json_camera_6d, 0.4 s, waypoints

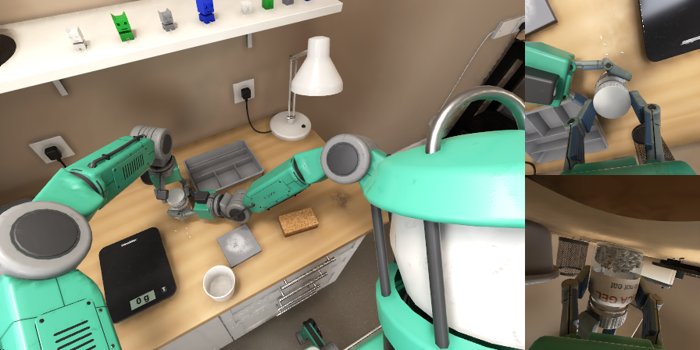R -264 87 833, -95 -1 32, -21 77 -61, 61. L -258 59 797, 0 62 78, -92 30 -24, 52. Base. Camera 1655, 0 -62 -79
{"right": {"position": [-0.264, 0.087, 0.833], "rotation": [0.242, 0.643, 0.726, -0.211, 0.766, -0.608], "gripper": 0.061}, "left": {"position": [-0.258, 0.059, 0.797], "rotation": [0.390, 0.723, -0.570, -0.921, 0.304, -0.244], "gripper": 0.052}, "base": [0.000, 0.000, 0.000]}

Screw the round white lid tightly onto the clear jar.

{"right": {"position": [-0.264, 0.087, 0.833], "rotation": [0.245, 0.642, 0.727, -0.206, 0.767, -0.608], "gripper": 0.040}, "left": {"position": [-0.256, 0.060, 0.799], "rotation": [-0.388, 0.725, -0.569, -0.922, -0.305, 0.241], "gripper": 0.030}, "base": [0.000, -0.001, 0.000]}
